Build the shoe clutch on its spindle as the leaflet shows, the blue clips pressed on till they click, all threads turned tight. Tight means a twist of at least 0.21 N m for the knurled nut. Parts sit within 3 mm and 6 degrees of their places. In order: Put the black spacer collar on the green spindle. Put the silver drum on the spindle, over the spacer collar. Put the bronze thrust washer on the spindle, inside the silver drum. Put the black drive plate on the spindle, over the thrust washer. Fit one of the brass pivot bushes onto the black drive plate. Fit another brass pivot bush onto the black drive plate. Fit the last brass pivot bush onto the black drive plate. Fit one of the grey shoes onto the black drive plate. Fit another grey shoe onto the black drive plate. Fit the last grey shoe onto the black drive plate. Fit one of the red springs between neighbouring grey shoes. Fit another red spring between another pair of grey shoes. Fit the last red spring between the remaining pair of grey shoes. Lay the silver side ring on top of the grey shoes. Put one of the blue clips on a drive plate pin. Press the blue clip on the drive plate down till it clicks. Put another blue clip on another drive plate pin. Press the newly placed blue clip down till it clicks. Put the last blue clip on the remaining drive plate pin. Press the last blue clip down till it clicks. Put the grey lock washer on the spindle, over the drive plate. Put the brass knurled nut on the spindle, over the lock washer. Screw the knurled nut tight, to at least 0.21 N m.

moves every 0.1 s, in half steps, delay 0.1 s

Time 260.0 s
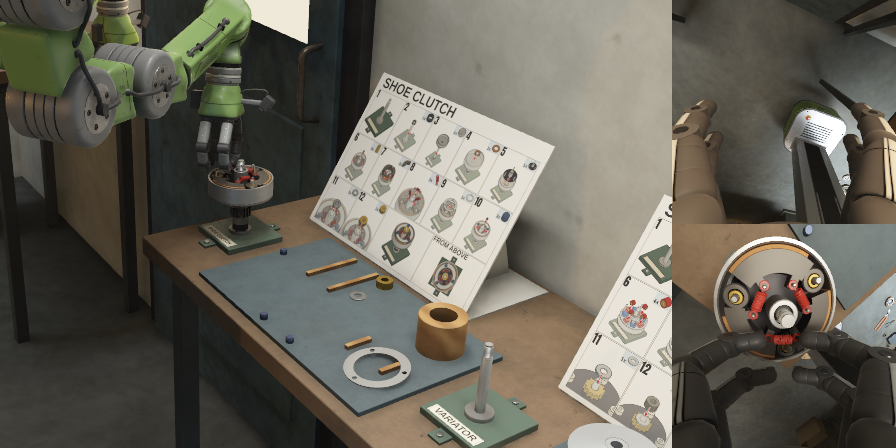C525 R457657634498598479488479403028t519477630i518522631m482515628r482485628e433600574 L399647706500600500581500442126t518574647i518426647m482426647r482574647e372606637

hold
hold
hold
R501500498
hold
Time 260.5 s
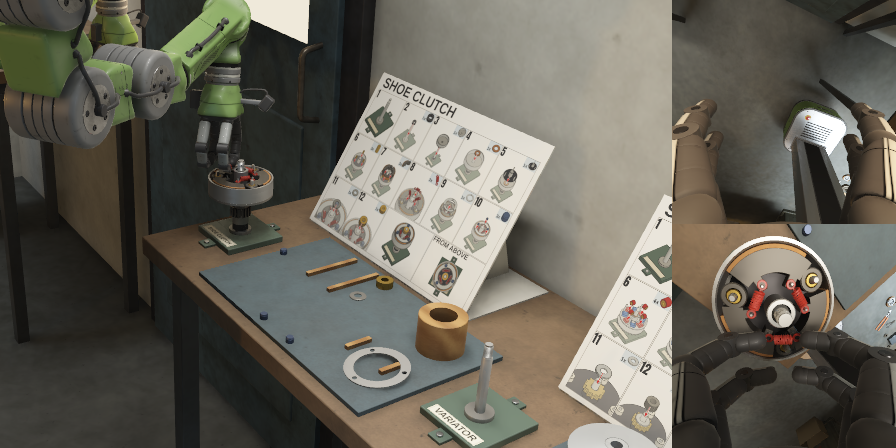C525 R457657634498598479488479403028t519477630i518522631m482515628r482485628e433601574 L399646706500600500581500442126t518574647i518426647m482426647r482574647e372606637

hold
hold
R500498494502496501500
R502498494501492502500
R502502494
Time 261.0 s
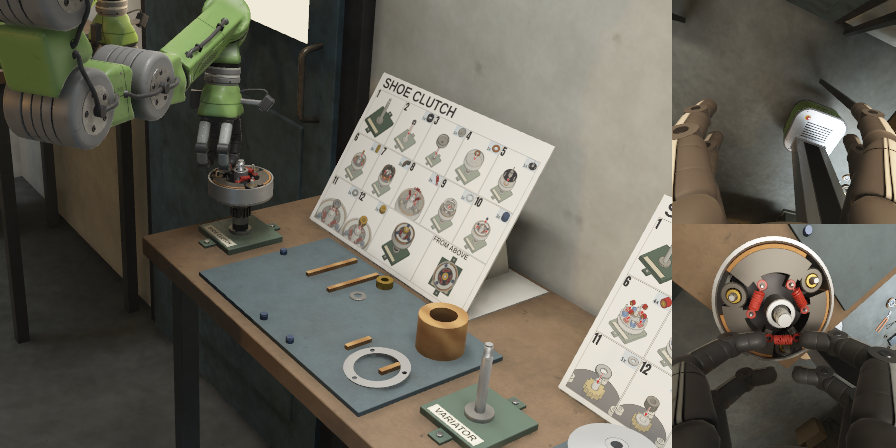C525 R457657634498598480490479403028t519477630i518522631m482515628r482485628e433601574 L399646706500600500581500442126t518574647i518426647m482426647r482574647e372606637

R501502496
R499504498
R499504498500498500500
R499502498500496500500
R499500498502494499500
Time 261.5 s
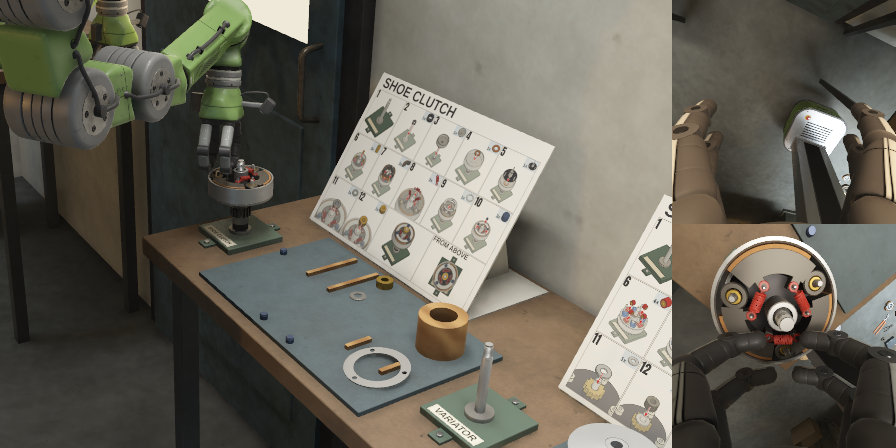C525 R457658633497598479493479402028t519477630i518522631m482515628r482485628e433601573 L399646706500600500581500442126t518574647i518426647m482426647r482574647e372606637

R499502498513496499500
R499504496523498498500
R500504494528500497500i499493497
R500502494528500497500
hold
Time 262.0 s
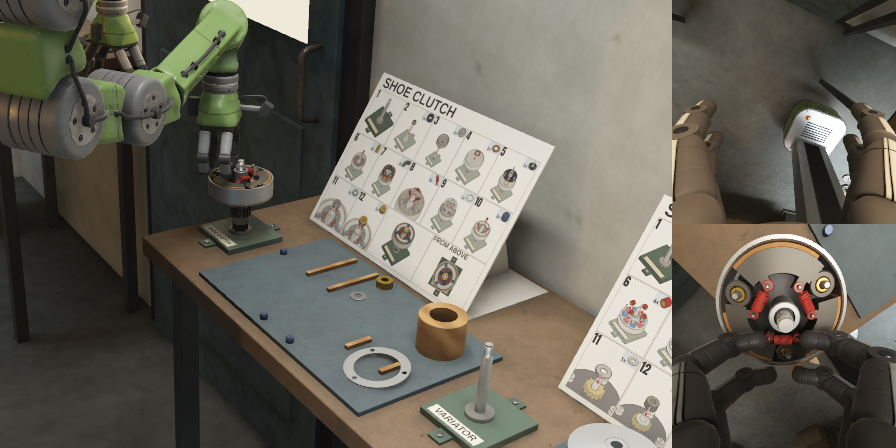C525 R457659634500600498495498400028t519477631i518522631m482515628r482485628e431610564 L399646706500600500581500442126t518574647i518426647m482426647r482574647e372606637

R501500498506500500500
hold
hold
Rt500503499i499495498
Rt500501500i500498500
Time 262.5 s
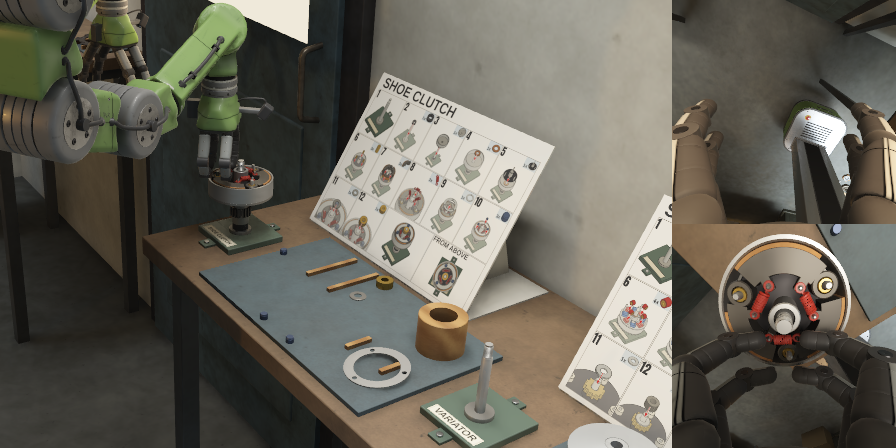C525 R457660634500600500495500400028t519477631i518521631m482515628r482485628e430611563 L399646706500600500581500442126t518574647i518426647m482426647r482574647e372606637

Rt500499500i500501500m500501500r500499500
Rt500498500i500502500m500502500r500498500
Rt500497500i500503500m500503500r500497500
Rt500496500i500505500m500508501r500492501
Rt500498500i500503500m500508502r500492502
Ri500501500
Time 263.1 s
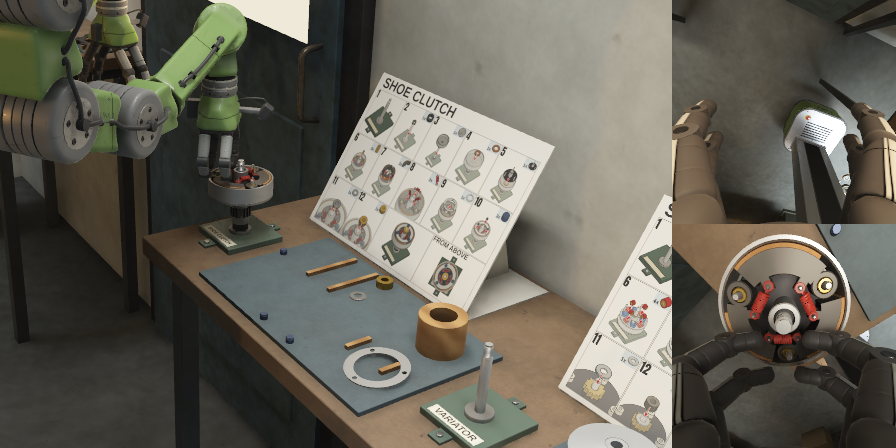C525 R457660634500600500495500400034t519474631i518524631m482518629r482481629e430611563 L399646706500600500581500442126t518574647i518426647m482426647r482574647e372606637

Rt500501500m500504501
Rr500498501
hold
R499488498
R499474496t500504500i500497500m500498501r500503500
R503456490500504500500t500506500i500495500m500495501r500505500
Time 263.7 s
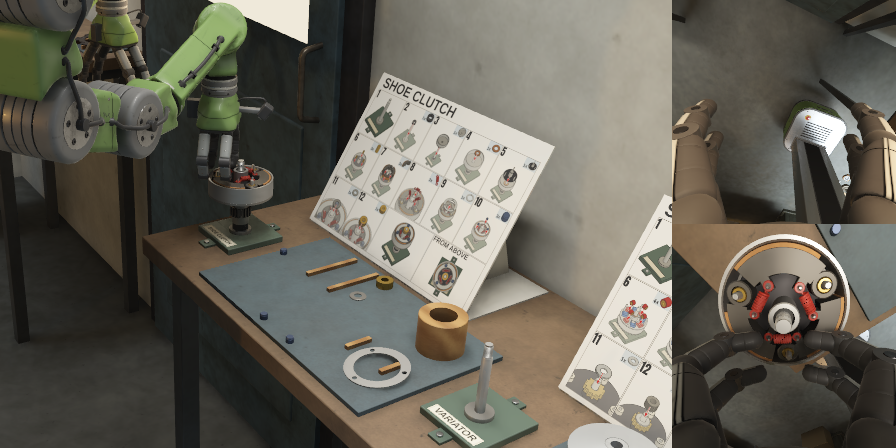C525 R457658634500600500495500400035t519474631i518525631m482525630r482475631e430610563 L399646706500600500581500442126t518574647i518426647m482426647r482574647e372606637

R510448478500510500500i500495500m500495500r500505500
R528462444500524500500i500496500m500495500r500504500
R549486408500540500500t500498499i500498499m500498499r500502499
R560500390498550501500t500501499i500495498m500495498r500505498
R560506388498554501500t500499500i500499500m500499500r500501500
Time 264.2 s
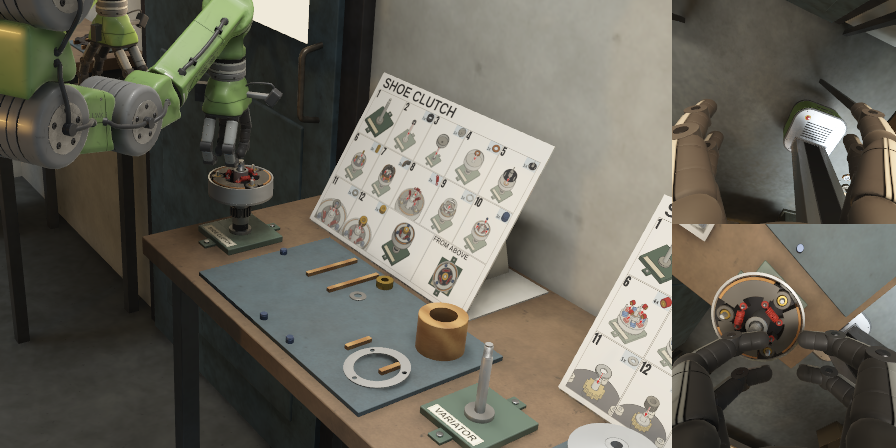C525 R465650621500600501474501403025t519479630i518519630m482519630r482481630e431609552 L399646706500600500581500442126t518574647i518426647m482426647r482574647e372606637

R560518390498554499500t500501499i500497499m500497499r500503499
R557528391498552499500t500501500i500501501m500502501r500498501
R557534391498552499500
R557540393498552499500i500502501m500502501r500498501
R557542393498552499500
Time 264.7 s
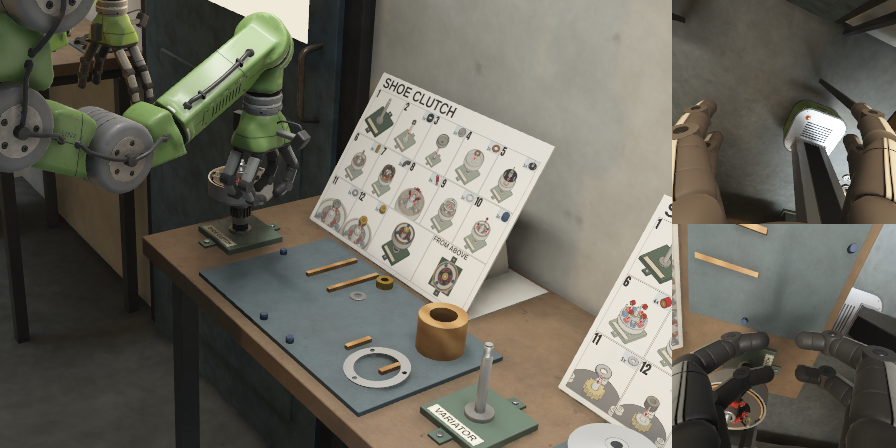C525 R480656593500600501432500426022t519480630i518518630m482519630r482481630e429616537 L399646706500600500581500442126t518574647i518426647m482426647r482574647e372606637

R557542393498552499500
R557542393498552499500
R557544393498552499500
R556542395498552499500
R556542395498552499500
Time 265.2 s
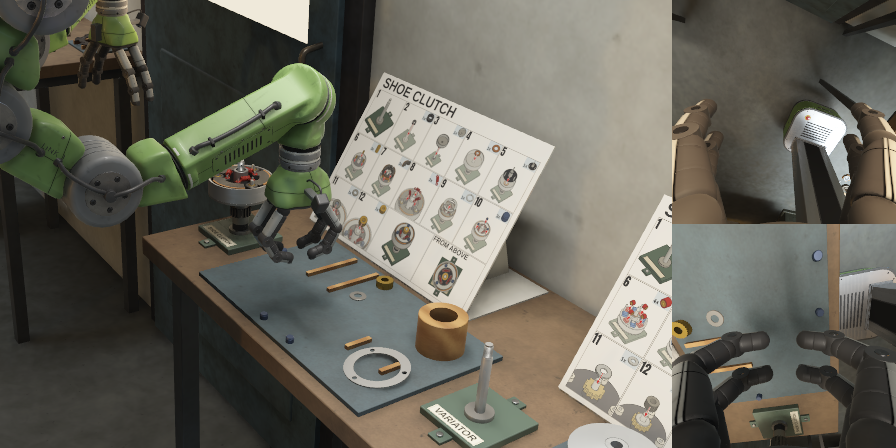C525 R495667566499600501406499465023t519480630i518519630m482519631r482481630e429622530 L399646706500600500581500442126t518574647i518426647m482426647r482574647e372606637

R557542393498552499500
R556542395498552499500
R552538402498548499500
R547534414499542498500
R535524435499532498500
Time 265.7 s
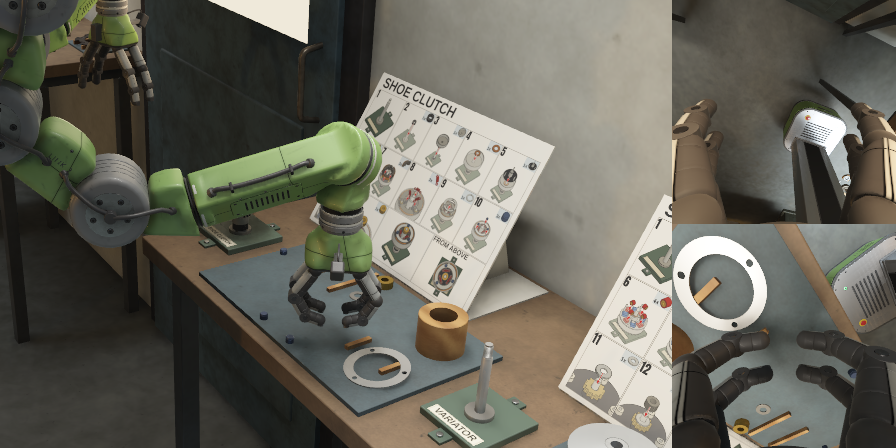C525 R509676542498600501400498505023t519480630i518519630m482519631r482481630e435625527 L399646706500600500581500442126t518574647i518426647m482426647r482574647e372606637

R523516456499522498500
R511508476498512499500
hold
hold
hold
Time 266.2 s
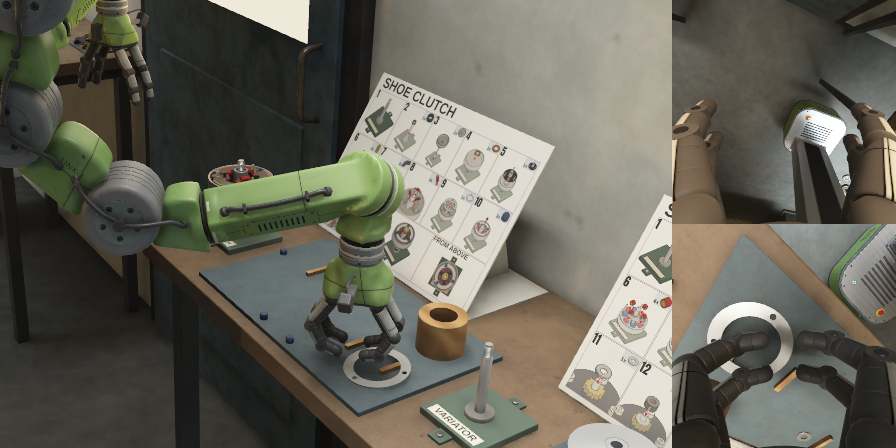C525 R514680532499600500403499523023t519480630i518519630m482519631r482481630e439626526 L399646706500600500581500442126t518574647i518426647m482426647r482574647e372606637

hold
hold
R498498499
R498498501
hold
hold
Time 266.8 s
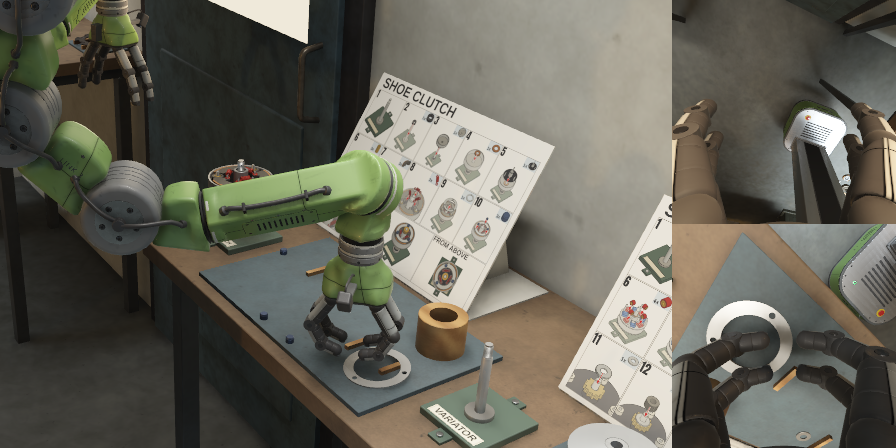C525 R514680532499600500403499523023t519480630i518519631m482519631r482481630e438626526 L399646706500600500581500442126t518574647i518426647m482426647r482574647e372606637

hold
R499512498501498498500
R499522496
R499524496501498498500
R501520496
R499516498
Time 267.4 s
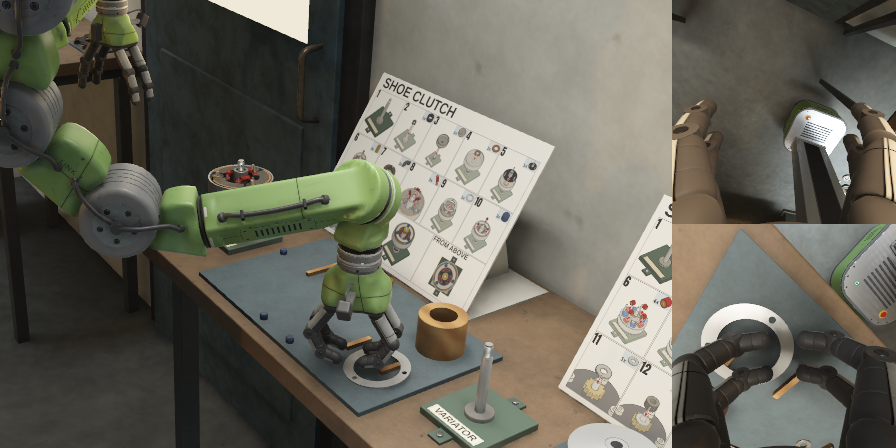C525 R514684532500600500402500522023t519480630i518519631m482519631r482481630e438627525 L399646706500600500581500442126t518574647i518426647m482426647r482574647e372606637

R499512498t500503500i500497500m500497500r500503500
R498508499t500506500i500495500m500495500r500505500
R498506499i500495500m500495500r500505500
Ri500495500m500495500r500505500
Rt500498500i500500501m500495500r500501500
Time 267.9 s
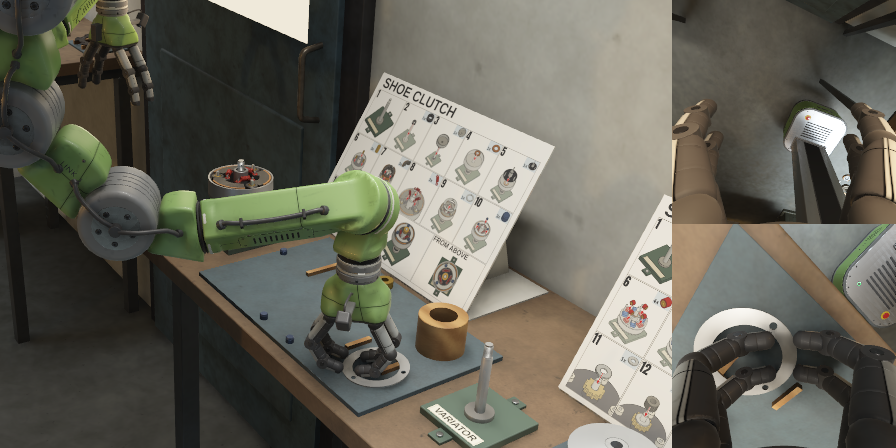C525 R514687532500600500402500522014t519485630i518515630m482515631r482485631e437628525 L399646706500600500581500442126t518574647i518426647m482426647r482574647e372606637

Rt500500499i500496498m500496498r500504498
Rt500502499i500495497m500496497r500505497
Rt500503499i500494497m500494497r500506497
Rr500505498
Rr500504499
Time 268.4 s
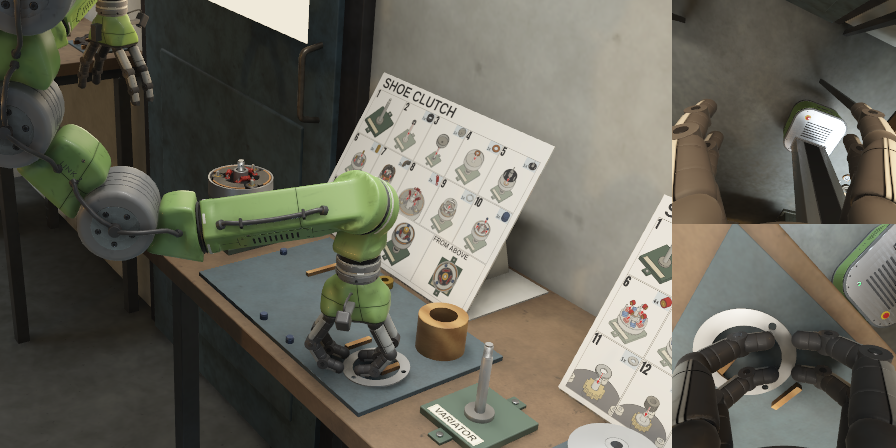C525 R514687532500600500402500522014t519485630i518515630m482514631r482487629e437628525 L399646706500600500581500442126t518574647i518426647m482426647r482574647e372606637

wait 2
R501494498
R498484501
R491468516500502500500
R481458536498506499500
R465454565498510499500
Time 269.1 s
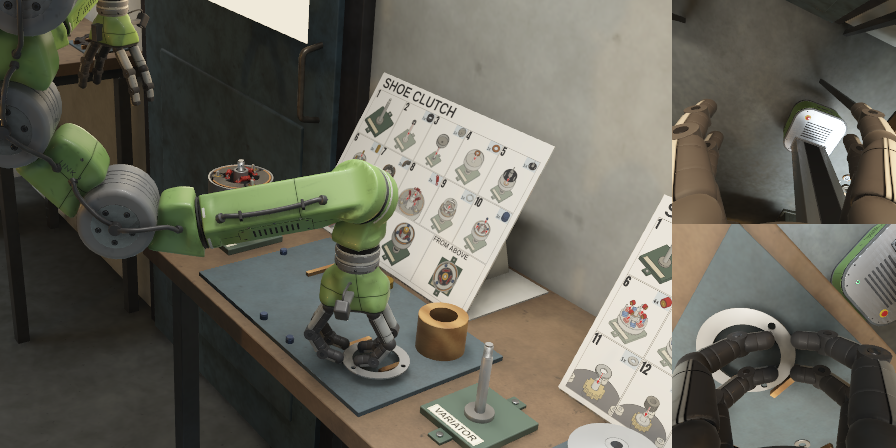C525 R513683534501600500403501523014t519485630i518514630m482513631r482486630e437628526 L399646706500600500581500442126t518574647i518426647m482426647r482574647e372606637

R452452590500516500500
R447454606500518500500
R447454608500518500500
R447456608502518501500
R447456606502518501500
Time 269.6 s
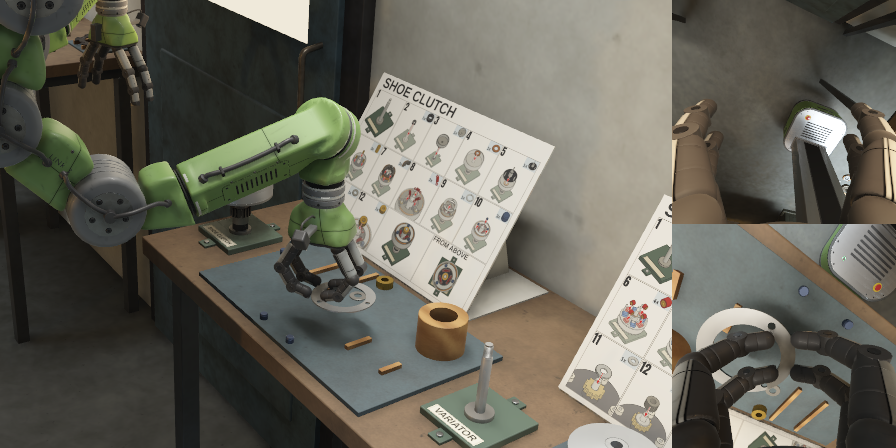C525 R500670562502600499407502538014t519485630i518514630m482513631r482486630e431626531 L399646706500600500581500442126t518574647i518426647m482426647r482574647e372606637

R447454606502518501500
R447454608500518500500t500504498i500495498m500496498
R447454608500518500500
R447454606502518501500
R447454606502518501500
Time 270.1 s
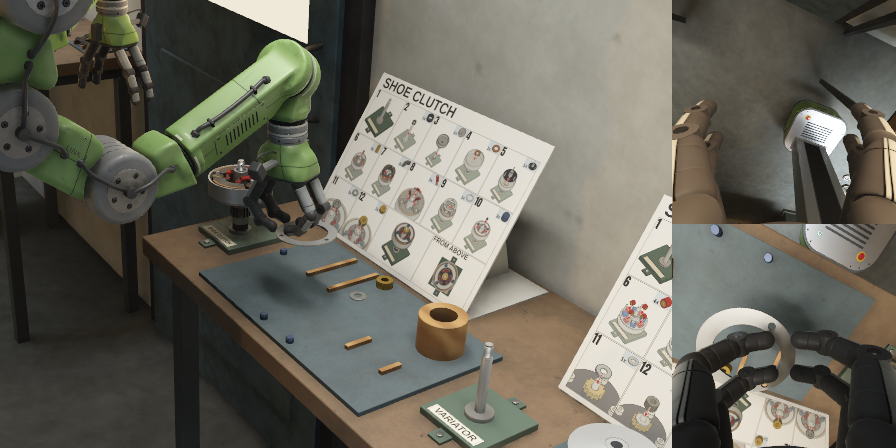C525 R487659587502600498414503551013t519485631i518514630m482513631r482486630e432622538 L399646706500600500581500442126t518574647i518426647m482426647r482574647e372606637

R447456606502518501500
R447460608502518501500
R445468607500518500500
R444480609500518500500
R444488609502518501500
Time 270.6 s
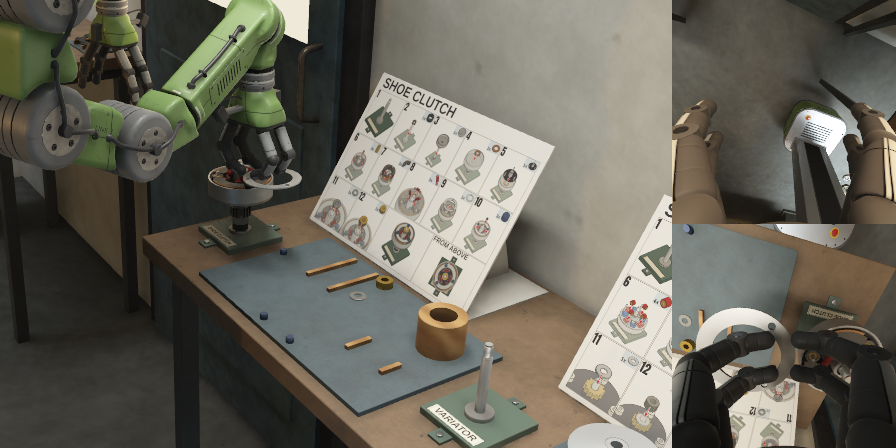C525 R472649619502600497425504566013t519485631i518514630m482513631r482486630e435614558 L399646706500600500581500442126t518574647i518426647m482426647r482574647e372606637

R447494606502518501500
R453498593502516501500
R468512562
R486524527502504499500
R496518505
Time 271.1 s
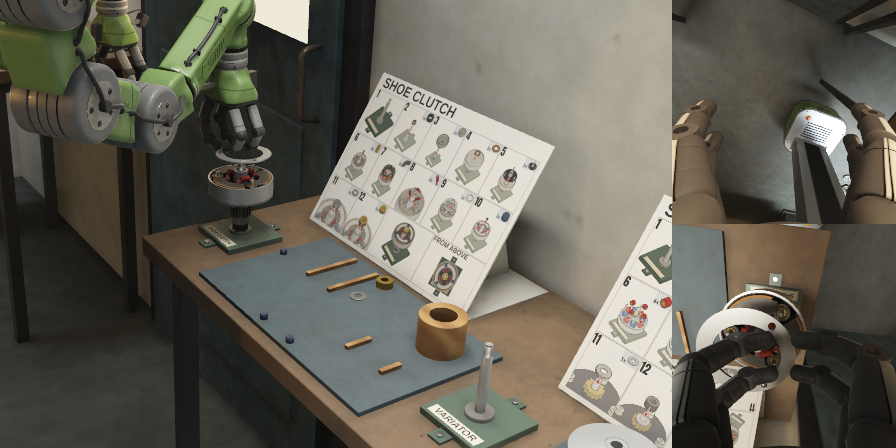C525 R462651639502600496433504574013t519485631i518514630m482513631r482486630e434612572 L399647706500600500581500442126t518574647i518426647m482426647r482574647e372606637

hold
R500498494502500501500
hold
R499500498501500502500
R499498498508496508500
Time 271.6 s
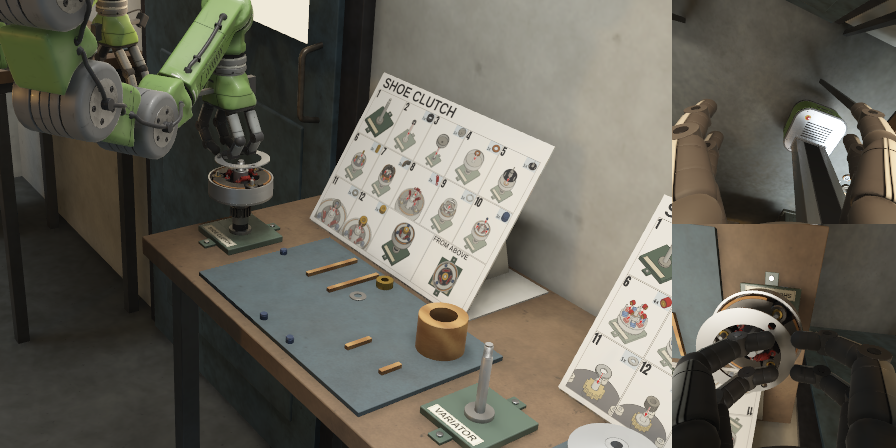C525 R461652639502600497433503574013t519485631i518514630m482513631r482486630e434615573 L399646706500600500581500442126t518574647i518426647m482426647r482574647e372606637

R498498493515494514500
R498508491511496511500
R498518493505498505500
R499522498
R498522499
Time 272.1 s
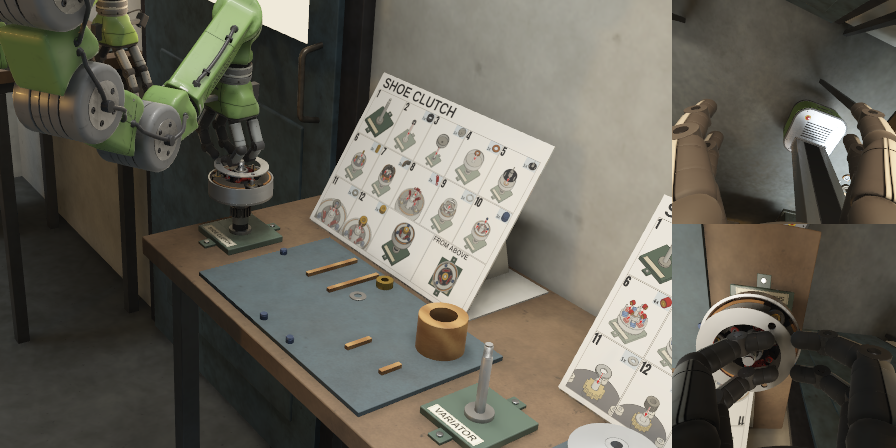C525 R461655639494600504431492572013t519485631i518514630m482513631r482486630e435618570 L399646706500600500581500442126t518574647i518426647m482426647r482574647e372606637

hold
hold
R499498496
hold
hold
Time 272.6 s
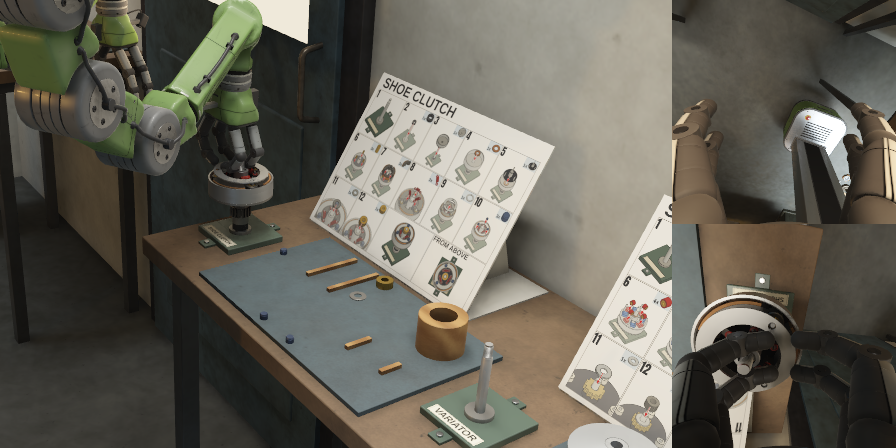C525 R461657639494600504431493572013t519485630i518514631m482513631r482486630e435619569 L399646706500600500581500442126t518574647i518426647m482426647r482574647e372606637

hold
R501498496
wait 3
Rt500503498i500496499m500497499r500503499
Rt500501500i500499500m500499500r500501500
Rt500499500i500501500m500501500r500499500
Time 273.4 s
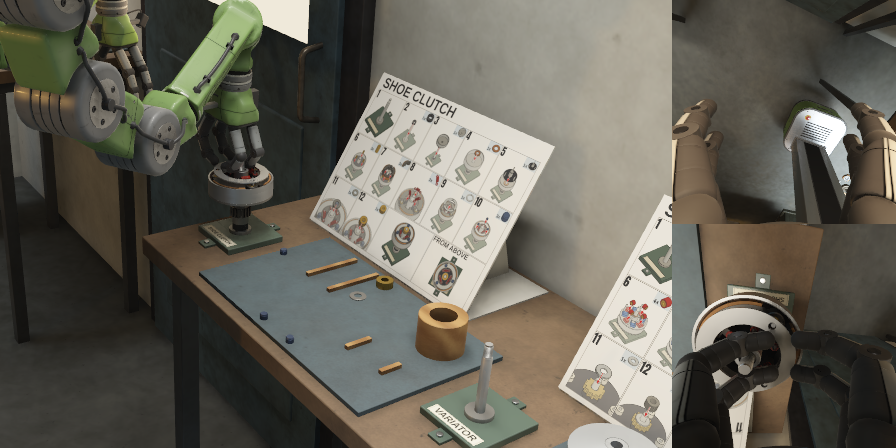C525 R461657639494600504431493572013t519485630i518514631m482514631r482487631e435619569 L399646706500600500581500442126t518574647i518426647m482426647r482574647e372606637

Rt500498500i500502500m500501500r500498500
Rt500497500i500503500m500502500r500497500
Rt500497500i500503500m500503500r500497500
Rt500497500i500504500m500504500r500496500
hold
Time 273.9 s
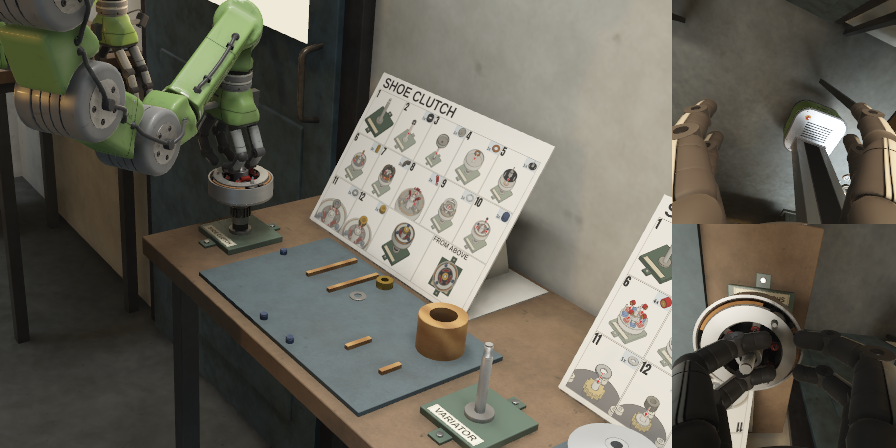C525 R461657639494600504431493572019t519482630i518517631m482516631r482484631e435619569 L399646706500600500581500442126t518574647i518426647m482426647r482574647e372606637

Rt500499500m500501500r500498500
hold
hold
R499488496
R499478496
R501482496m500501500
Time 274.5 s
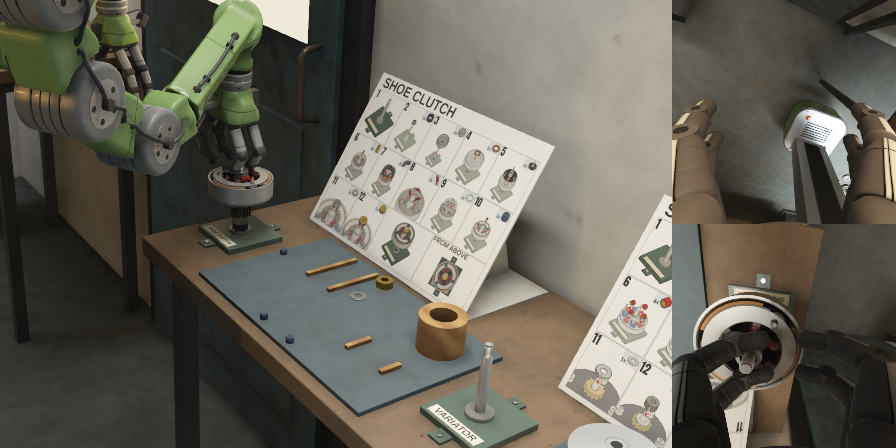C525 R461657639494600504431493572023t519480630i518519631m482518631r482482631e435619569 L399646706500600500581500442126t518574647i518426647m482426647r482574647e372606637

hold
hold
hold
R512476487500506500500t500502500i500499500m500499500r500501500
R530458473501512498500
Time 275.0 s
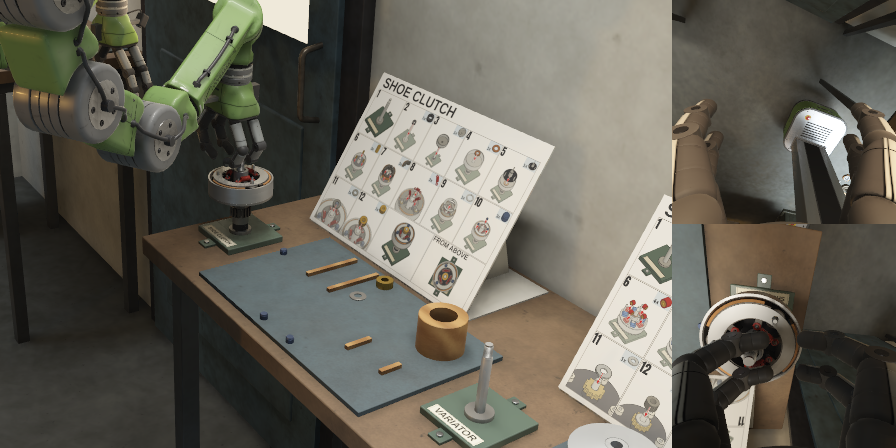C525 R462653638494600504432493573023t519481630i518519631m482519631r482482631e436617569 L399646706500600500581500442126t518574647i518426647m482426647r482574647e372606637

R562458451499526498500
R583476432495536496500
R591510428495542496500
R586546431495544496500
R577568441495540496500
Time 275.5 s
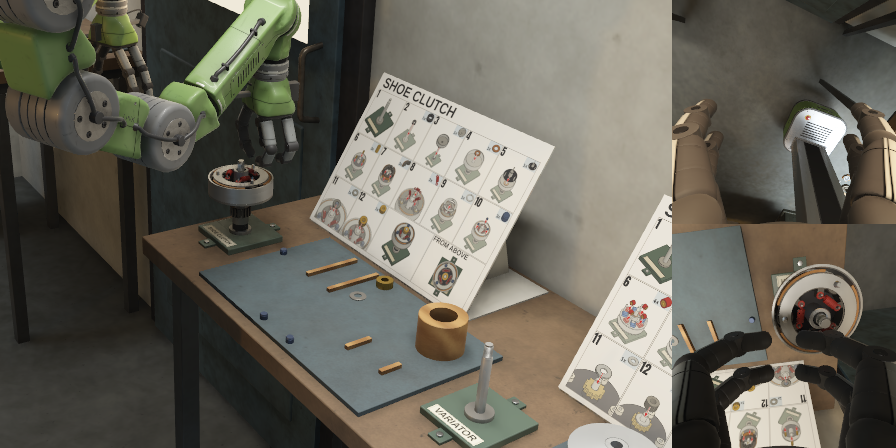C525 R482652623498600503458496591020t519482630i518518631m482518631r482482631e442617562 L399646706500600500581500442126t518574647i518426647m482426647r482574647e372606637

R564570451495534496500
R538560469497522497500
R515546483499510498500
R502524492
R499508496501502498500
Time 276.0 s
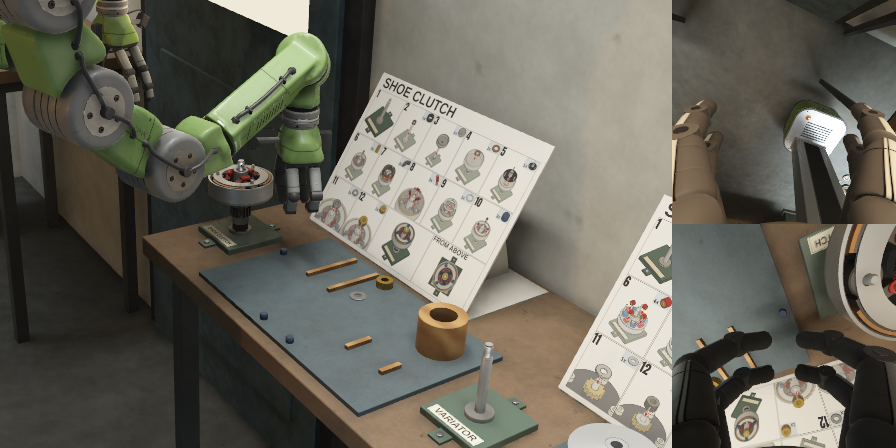C525 R492666616499600500474500597020t519482630i518518631m482518631r482482631e444624559 L399646706500600500581500442126t518574647i518426647m482426647r482574647e372606637

hold
hold
hold
hold
R499520498
R499544498500498500500
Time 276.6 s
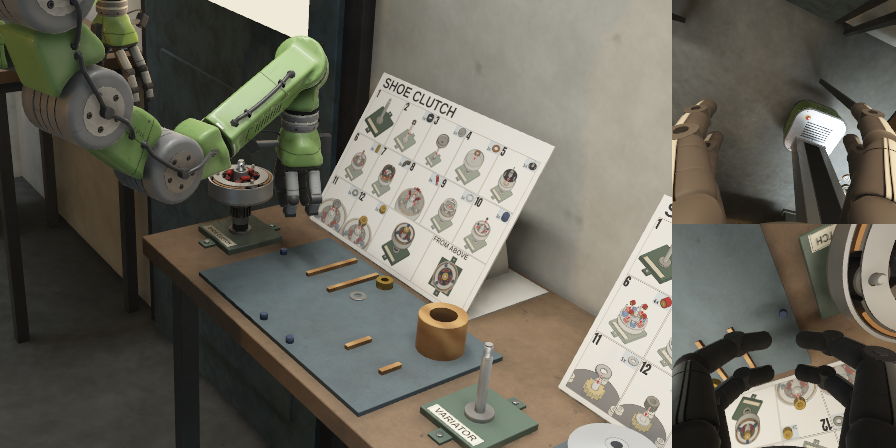C525 R492667616500600500475500597020t519482630i518518631m482518631r482482631e444625558 L399646706500600500581500442126t518574647i518426647m482426647r482574647e372606637

R499560498
R499560498
R499554498
R501544498
R499530498
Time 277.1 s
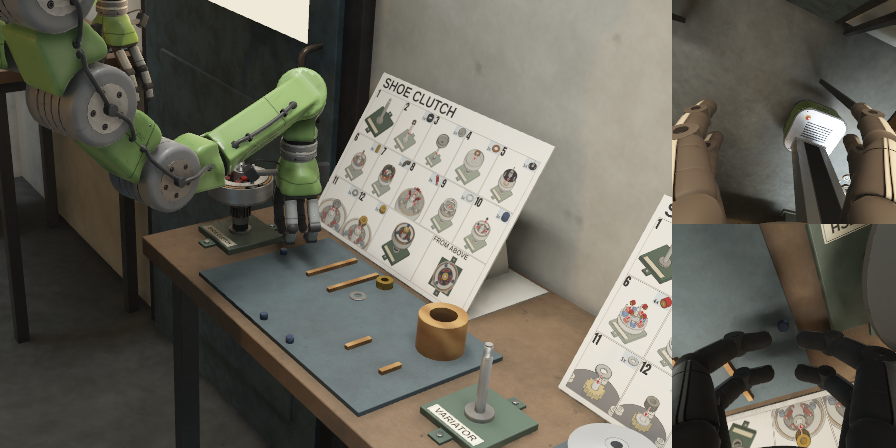C525 R492682616500600500474500597020t519482630i518518631m482518631r482482631e443627557 L399646706500600500581500442126t518574647i518426647m482426647r482574647e372606637

R499518498
R499512498
R499510496t500502500i500497500m500497500r500503500
R499508496t500504500i500495500m500494500r500505500
R499506498i500495500r500505500
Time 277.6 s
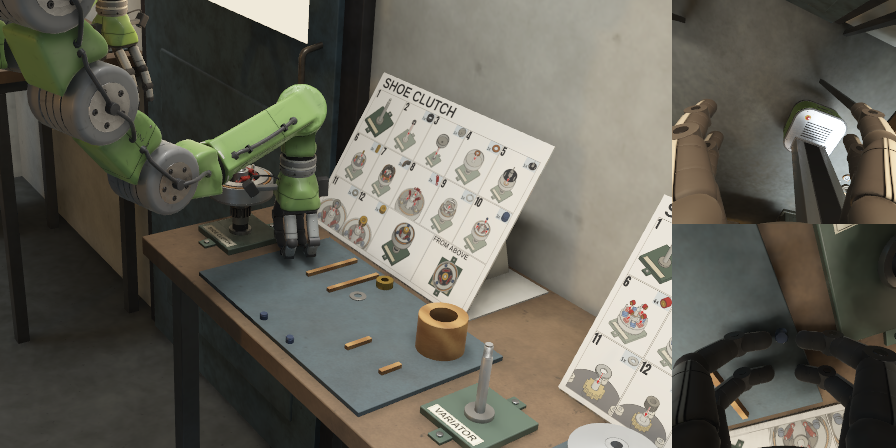C525 R491686616500600500474500597018t519483630i518517631m482516631r482484631e442628557 L399646706500600500581500442126t518574647i518426647m482426647r482574647e372606637

Rt500504500i500495500m500494500r500505500
Ri500495500m500495500r500505500
R499502496t500501500i500498500m500495500r500505500
Rt500498500i500500499m500494500r500505500
Rm500495500r500505500
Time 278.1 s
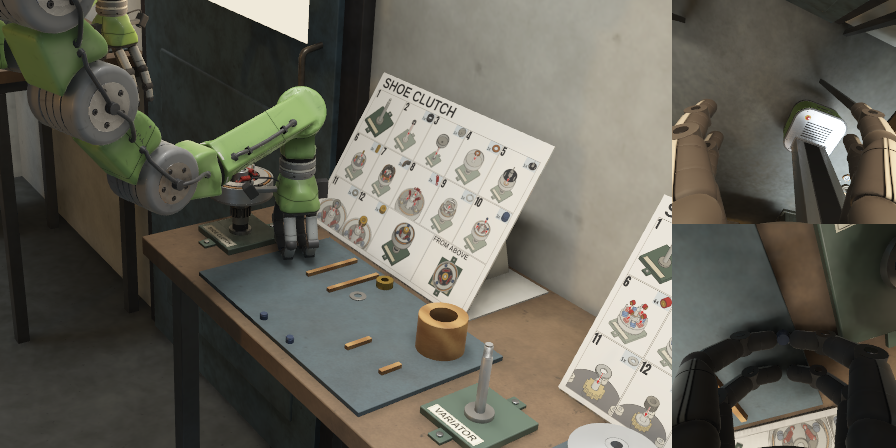C525 R491687617500600500474500597010t519487631i518512631m482509631r482491631e442628557 L399646706500600500581500442126t518574647i518426647m482426647r482574647e372606637

Rt500502499i500496499m500499499r500502499
Rt500504499i500495499m500498498r500502498
hold
Ri500496498
hold
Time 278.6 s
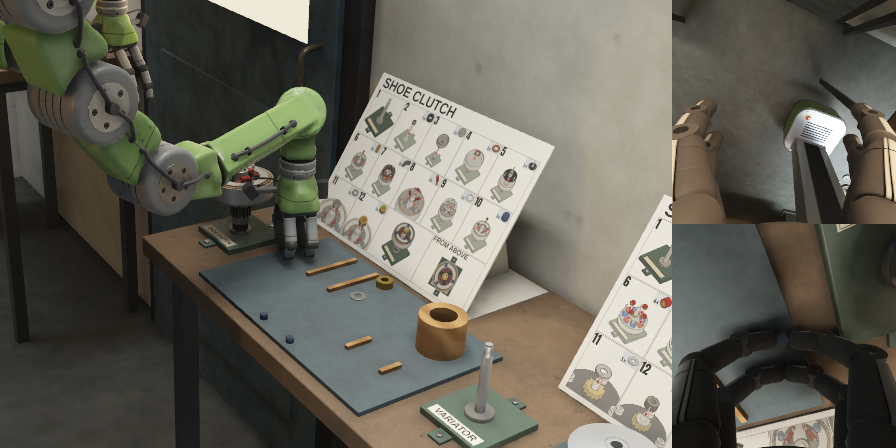C525 R491687616500600500474500597009t519487630i518512631m482507630r482493630e442628557 L399646706500600500581500442126t518574647i518426647m482426647r482574647e372606637

hold
R501492498
R501480498
R501460498
R499440498
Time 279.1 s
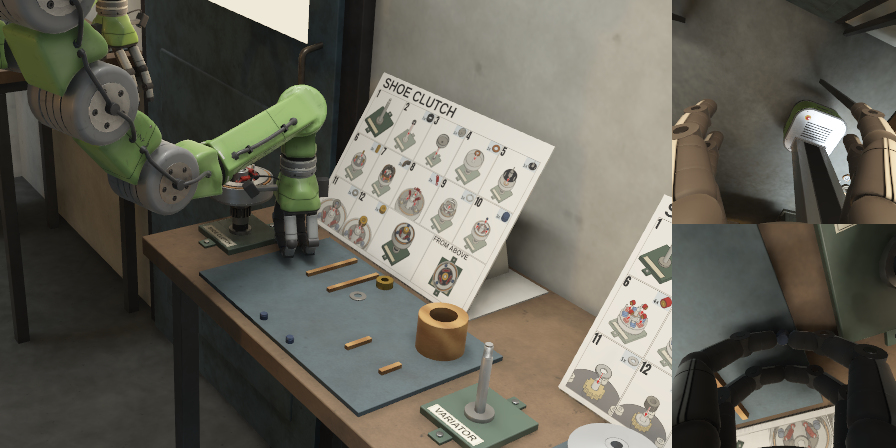C525 R492685616500600500474500597009t519487631i518511630m482507630r482493630e443628557 L399646706500600500581500442126t518574647i518426647m482426647r482574647e372606637

R499414498
R498398501500498500500
R485400523498490499500
R471414550498482499500
R458442575499474502500
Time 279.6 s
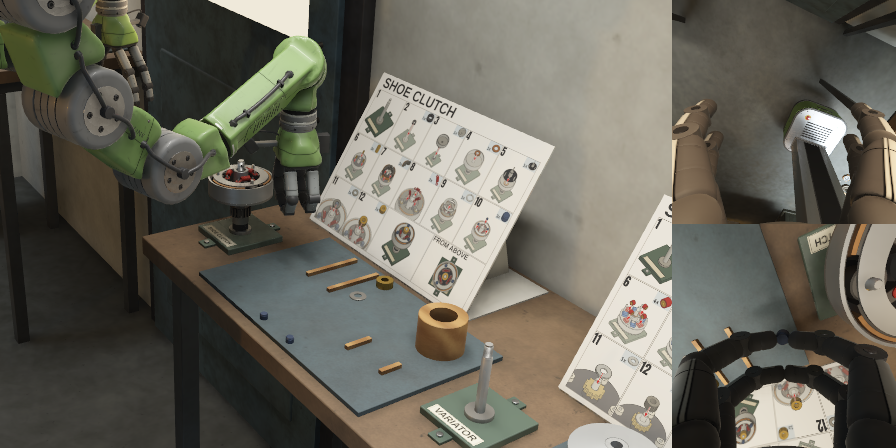C525 R490664618500600500472500596009t519487631i518511630m482507630r482493630e444623560 L399646706500600500581500442126t518574647i518426647m482426647r482574647e372606637

R450470588499470502500
R448488587500470500500
R454494576500472500500
R466496555502480501500
R478496535502486501500
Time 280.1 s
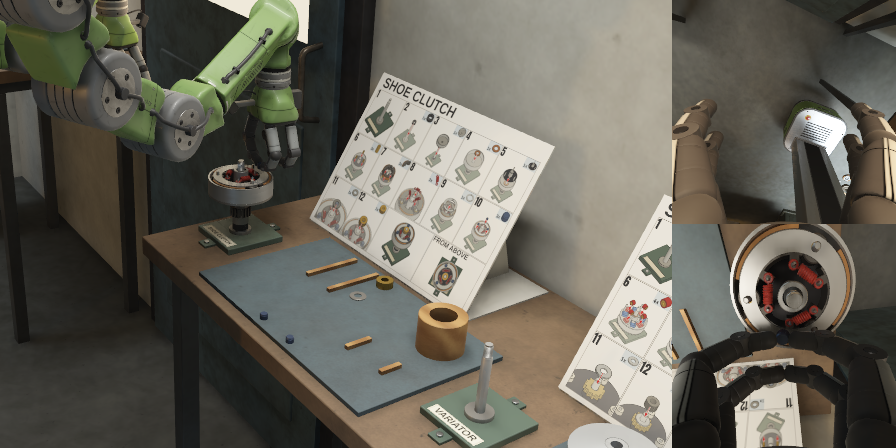C525 R477656641500600499447501585009t519487631i518511630m482507630r482493630e442613576 L399646706500600500581500442126t518574647i518426647m482426647r482574647e372606637

R489498516
hold
hold
hold
R499500496502500501500
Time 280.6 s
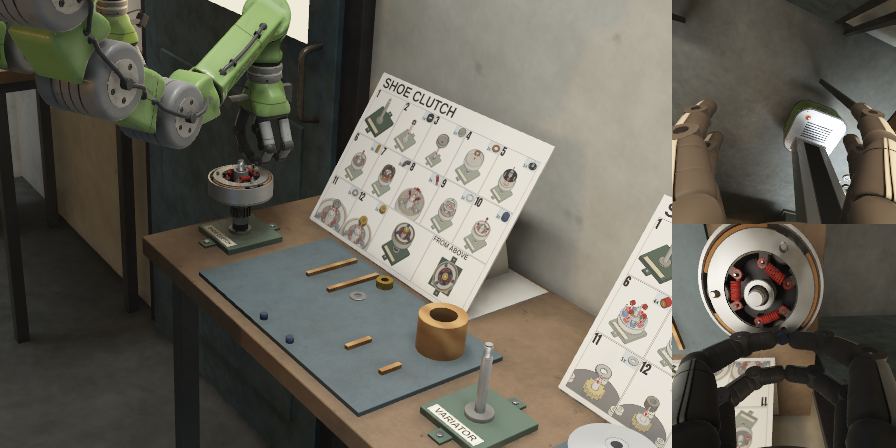C525 R476656645500600499443500582009t519487631i518511630m482507630r482493630e442612578 L399646706500600500581500442126t518574647i518426647m482426647r482574647e372606637

R499504496501500502500
R499510496
R501514498
hold
hold
